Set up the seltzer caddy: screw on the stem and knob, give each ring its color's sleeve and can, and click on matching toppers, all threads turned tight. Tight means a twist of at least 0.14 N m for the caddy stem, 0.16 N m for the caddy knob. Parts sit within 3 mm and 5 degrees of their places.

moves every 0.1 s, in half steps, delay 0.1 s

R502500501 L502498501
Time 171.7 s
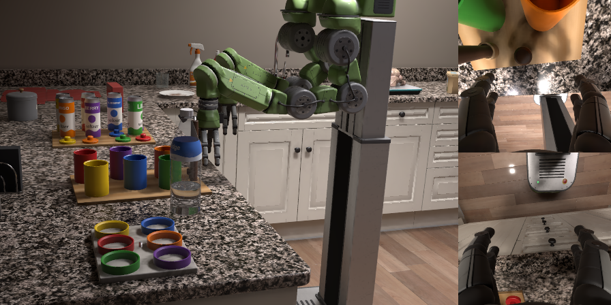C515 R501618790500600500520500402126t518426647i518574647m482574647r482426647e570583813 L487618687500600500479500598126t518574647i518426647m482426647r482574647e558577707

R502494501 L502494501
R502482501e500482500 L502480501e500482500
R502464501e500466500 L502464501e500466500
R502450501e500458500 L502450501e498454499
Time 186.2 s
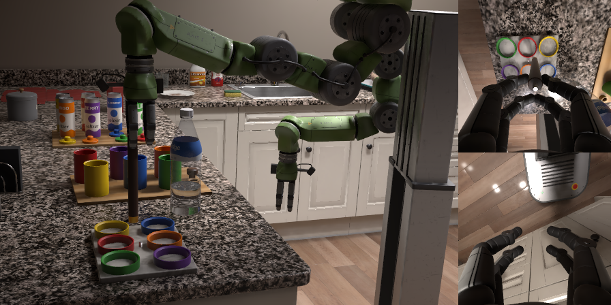C515 R551662703500600500484500401040t518472647i518528646m482528646r482472646e627585700 L456575555501600501472499596016t518516646i518484646m482494643r482506643e525530581

L520514482498484500500e513514493
L508504497e502504498
Le498500500
hold
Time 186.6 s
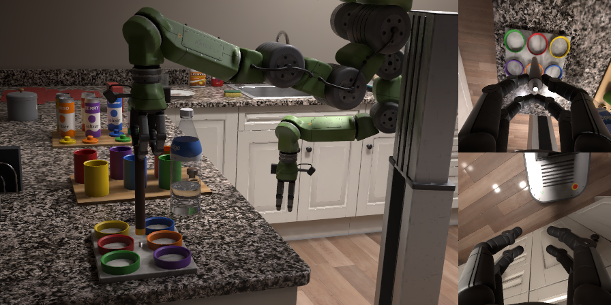C515 R551662703500600500484500401040t518472647i518528646m482528646r482472646e627585700 L459579551501600500462500593016t518516646i518485646m482494642r482506643e528533578

L502500502
L502514504
L503528506502500502500
L504522504i500520491m500510495r500490495
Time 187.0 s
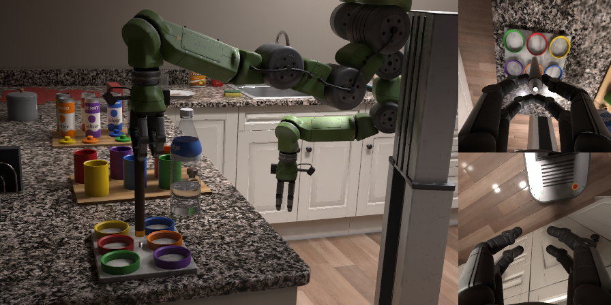C515 R551662703500600500484500401040t518472647i518528646m482528646r482472646e627585700 L459581551501600500463500593016t518516646i518485646m482494642r482506643e528534579

hold
hold
hold
hold
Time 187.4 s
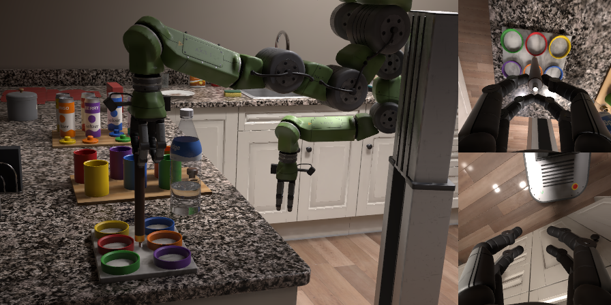C515 R551662703500600500484500401040t518472647i518528646m482528646r482472646e627585700 L459583551500600501462499593016t518516646i518485646m482494642r482506643e529536579

hold
L504498504
L503498506
hold
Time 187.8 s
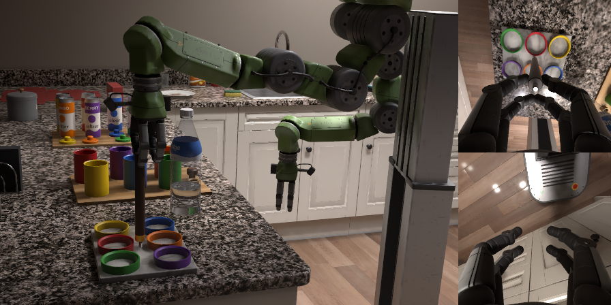C515 R551662703500600500484500401040t518472647i518528646m482528646r482472646e627585700 L459583551500600501462499593016t518516646i518485646m482494642r482506643e529536579

L502496502
hold
hold
L502504498
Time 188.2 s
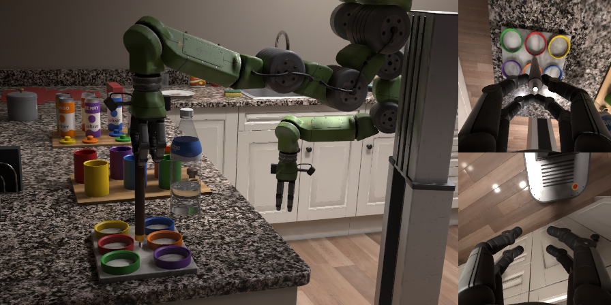C515 R551662703500600500484500401040t518472647i518528646m482528646r482472646e627585700 L459583552500600501462499593016t518516646i518485646m482494642r482506643e529536579

L504510498
L504514498
L502514500
L502508502
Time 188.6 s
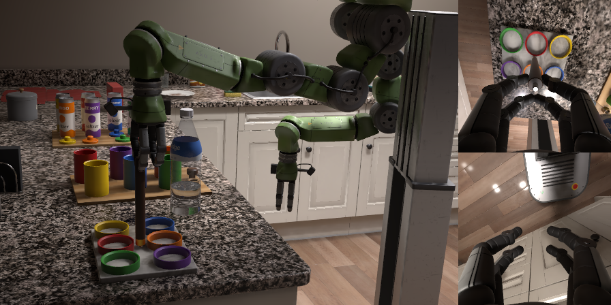C515 R551662703500600500484500401040t518472647i518528646m482528646r482472646e627585700 L459586551500600501462499593016t518516646i518485646m482494642r482506643e529538579

hold
hold
Li500521491
L502502500500504500500t500485494
L504502498500518500500
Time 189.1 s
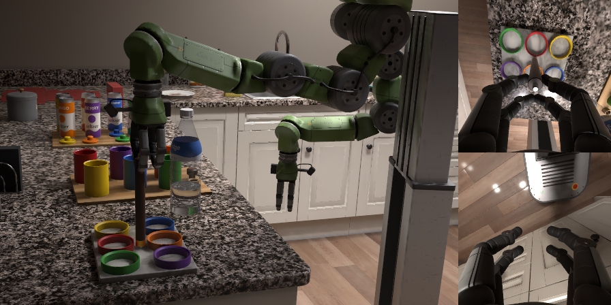C515 R552662703500600500484500401040t518472647i518528646m482528646r482472646e627585700 L459586551500600501463499593016t518516646i518485646m482494642r482506643e529539579

L504500496498536500500
Re500498500 L503500490498568500500e495518493
Re500496500 L503500486500598498500e491522489
L499500484500610498500
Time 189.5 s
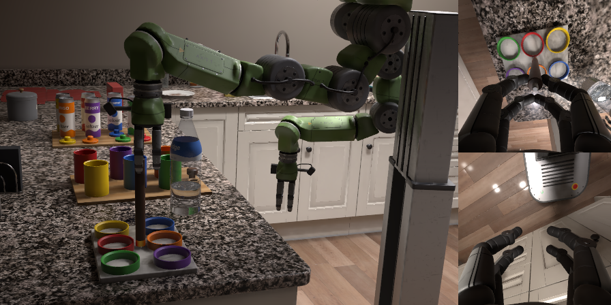C515 R551662703500600500484500401040t518472647i518528646m482528646r482472646e627585700 L459586549500600500498500600016t518516646i518485646m482494642r482506643e529540578

L496500484500614500500
L493500485500614500500
L489500487500612500500
L487500491500612500500
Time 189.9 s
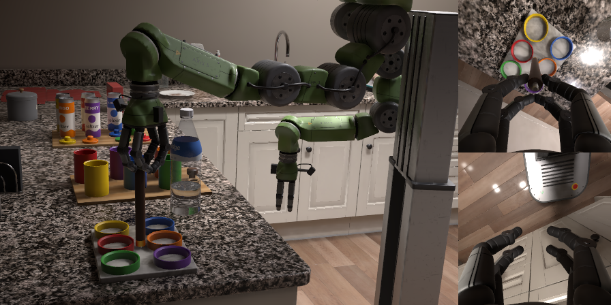C515 R552662703500600500484500401040t518472647i518528646m482528646r482472646e627585700 L458586546500600500572500569016t519516646i518485646m482494642r482506643e526543576

L486500495500614500500
L484500497500614500500
L484500501500614500500
L484500504500614502500
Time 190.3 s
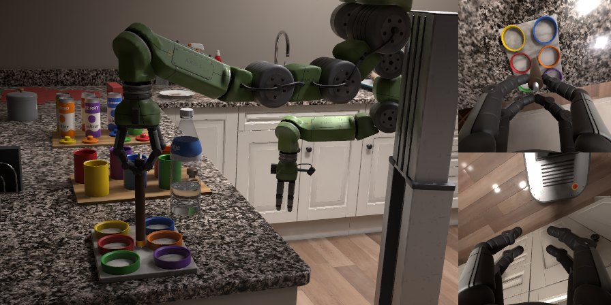C515 R552662703500600500484500401040t518472647i518528646m482528646r482472646e627585700 L454586545501600501600499494016t519517646i518485646m482494642r482506643e523544574

L485500509498614502500
L487500511498614500500t500486494i500520491
L489500513500612500500
L493500515500614500500
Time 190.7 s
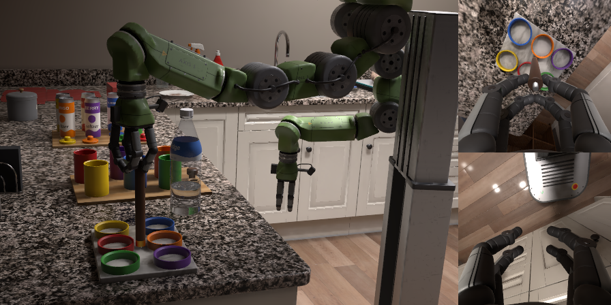C515 R552662703500600500484500401040t518472647i518528646m482528646r482472646e627585700 L451586547501600500563499423016t519516646i518485646m482494642r482506643e520545574

L496500518500614502500
L498500518500614500500
L502500518500614500500
L506500519500614500500
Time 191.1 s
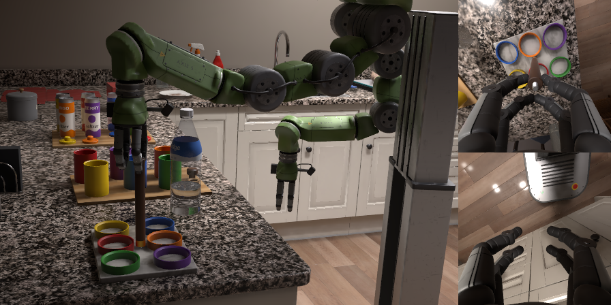C515 R552662703500600500484500401040t518472647i518528646m482528646r482472646e627585700 L450586551500600500476500403016t519516646i518484646m482494642r482506643e519547576

L508500517500614500500
L513500515500614500500
Re500502500 L515500511500614500500e513506507
Re500504500 L517500510502614500500t499486494i501522491r500489495e518496506
